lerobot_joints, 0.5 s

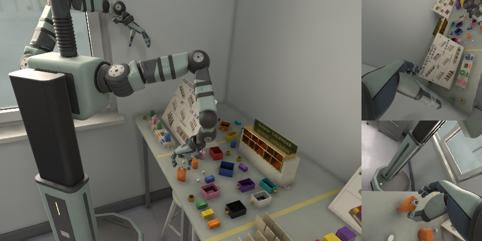R joints 121 55 -68 108 -56 -37 -151, 97 -458 75, -1 -1 -100, 6 100 -1, 49, tips 13 9 105, 20 70 106, 6 70 106, -8 34 55. L joints 153 -6 18 74 -42 -48 -15, 491 -58 475, -1 0 -100, -30 95 0, 81, tips 13 10 103, 18 -89 104, 3 -89 105, -11 -90 102. Torso joints 812. Base. Camera -671 -727 708, 84 30 -46, 35 -94 2
{"right_j1.pos": 121.2, "right_j2.pos": 55.1, "right_j3.pos": -67.8, "right_j4.pos": 107.5, "right_j5.pos": -55.7, "right_j6.pos": -37.1, "right_j7.pos": -151.2, "right_grip.pos": 60, "right_thumb_x.pos": 12.5, "right_thumb_y.pos": 8.6, "right_thumb_z.pos": 104.6, "right_index_x.pos": 20.2, "right_index_y.pos": 69.9, "right_index_z.pos": 105.7, "right_middle_x.pos": 5.7, "right_middle_y.pos": 69.9, "right_middle_z.pos": 105.5, "right_ring_x.pos": -8.4, "right_ring_y.pos": 33.9, "right_ring_z.pos": 55.1, "left_j1.pos": 153.2, "left_j2.pos": -5.6, "left_j3.pos": 17.8, "left_j4.pos": 73.8, "left_j5.pos": -42.0, "left_j6.pos": -48.0, "left_j7.pos": -15.4, "left_grip.pos": 100, "left_thumb_x.pos": 12.6, "left_thumb_y.pos": 10.3, "left_thumb_z.pos": 103.3, "left_index_x.pos": 17.7, "left_index_y.pos": -89.0, "left_index_z.pos": 104.3, "left_middle_x.pos": 3.4, "left_middle_y.pos": -89.5, "left_middle_z.pos": 105.3, "left_ring_x.pos": -10.6, "left_ring_y.pos": -90.1, "left_ring_z.pos": 102.1, "t1.pos": 812.0, "forward.pos": 0.0, "left.pos": 0.0, "turn_left.pos": 0.0}

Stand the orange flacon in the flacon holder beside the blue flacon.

{"right_j1.pos": 118.8, "right_j2.pos": 58.1, "right_j3.pos": -62.9, "right_j4.pos": 105.0, "right_j5.pos": -52.7, "right_j6.pos": -36.0, "right_j7.pos": -151.4, "right_grip.pos": 61, "right_thumb_x.pos": 12.7, "right_thumb_y.pos": 8.7, "right_thumb_z.pos": 104.6, "right_index_x.pos": 20.2, "right_index_y.pos": 70.1, "right_index_z.pos": 105.7, "right_middle_x.pos": 5.6, "right_middle_y.pos": 70.1, "right_middle_z.pos": 105.5, "right_ring_x.pos": -8.4, "right_ring_y.pos": 33.8, "right_ring_z.pos": 54.7, "left_j1.pos": 153.2, "left_j2.pos": -5.6, "left_j3.pos": 17.8, "left_j4.pos": 73.8, "left_j5.pos": -42.0, "left_j6.pos": -48.0, "left_j7.pos": -15.4, "left_grip.pos": 100, "left_thumb_x.pos": 12.6, "left_thumb_y.pos": 10.3, "left_thumb_z.pos": 103.3, "left_index_x.pos": 17.7, "left_index_y.pos": -89.0, "left_index_z.pos": 104.3, "left_middle_x.pos": 3.4, "left_middle_y.pos": -89.5, "left_middle_z.pos": 105.3, "left_ring_x.pos": -10.6, "left_ring_y.pos": -90.1, "left_ring_z.pos": 102.1, "t1.pos": 812.0, "forward.pos": 0.2, "left.pos": 0.1, "turn_left.pos": 0.0}
